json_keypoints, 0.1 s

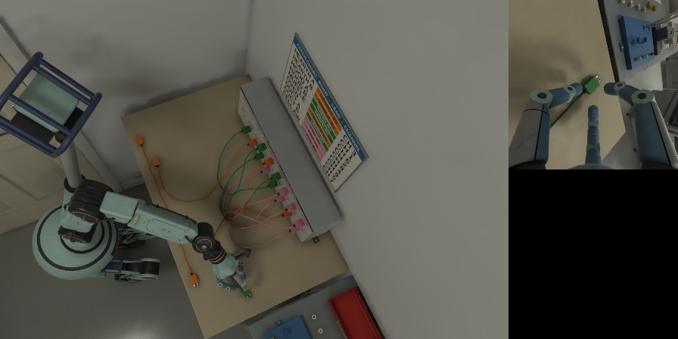R 567 -233 48, 48 -52 -71, -40 -85 35, 39, tips 0 -27 147, 23 13 147, -24 14 146. Base. Camera 496 -347 1478, 9 35 -93, 100 -4 8
{"arm": {"points": [509.2, -170.8, 133.4, 578.9, -207.8, 38.4, 555.6, -257.5, 58.6], "thumb": [0.0, -27.3, 146.7], "index": [23.5, 13.4, 146.7], "middle": [-23.7, 13.9, 146.3]}, "base": [0.0, 0.0, 0.000]}

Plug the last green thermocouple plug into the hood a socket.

{"arm": {"points": [516.8, -178.5, 129.4, 586.4, -215.6, 34.4, 563.2, -265.1, 54.6], "thumb": [0.0, -27.7, 146.7], "index": [23.7, 13.6, 146.8], "middle": [-23.8, 14.0, 146.2]}}
